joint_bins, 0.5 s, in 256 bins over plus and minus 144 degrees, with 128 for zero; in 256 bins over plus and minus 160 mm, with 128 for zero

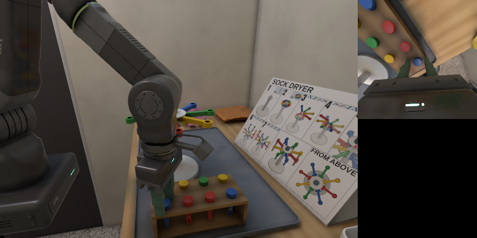R joints 20 39 95 0 46 10, 468 -220 88, 0 0 -100, -50 -87 0, 38. Torso joints 473. Base. Camera 461 -539 396, 13 92 -36, 99 -16 -4

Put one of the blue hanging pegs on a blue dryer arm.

128 128 128 128 128 128 0 128 128 128 128
